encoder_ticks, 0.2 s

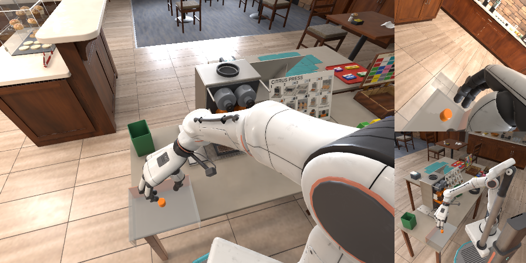R joints -45 8 124 -114 -66 80, 253 391 193, -1 2 -100, -66 75 2, 55, tips 21 28 176, 34 105 178, 9 105 178, -14 57 94, -31 55 84. Torso joints 501. Base. Camera 15 185 827, 63 23 -74, 34 -94 0
1537,2142,3453,752,1297,2963,55,21,28,176,34,105,178,9,105,178,-14,57,94,-31,55,84,501,0,0,2048

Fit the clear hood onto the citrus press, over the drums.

1492,2172,3422,729,1274,2958,55,21,28,176,34,104,178,9,105,177,-14,57,93,-30,56,84,501,0,0,2048
